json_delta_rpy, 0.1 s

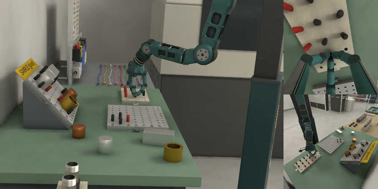R 481 -38 39, 0 0 -100, -93 36 0, 6, tips 0 -11 152, 10 6 151, -11 6 151. Base. Camera -238 1686 499, 36 -90 -24, -92 -38 6

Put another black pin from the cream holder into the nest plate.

{"arm": {"position": {"x": -0.3, "y": 1.3, "z": 10.3}, "grip": 0.00, "index": {"index_x": -1.4, "index_y": -1.2, "index_z": -1.4}, "middle": {"middle_x": 1.4, "middle_y": -1.2, "middle_z": -1.4}}}
